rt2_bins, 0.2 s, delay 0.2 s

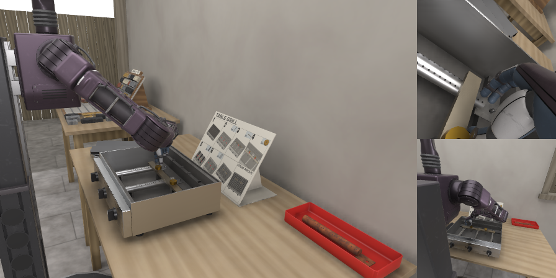R 408 2 64, 0 0 -100, 17 99 0, 40, tips 13 16 104, 20 69 105, 5 69 105, -8 34 55, -18 32 50. Base. Camera 3 -1068 537, 49 82 -31, 86 -51 3

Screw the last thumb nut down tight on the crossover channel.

0 118 124 129 128 128 128 93 129 126 128 128 128 128 128 129 129 128 128 128 128 128 128 128 128 128
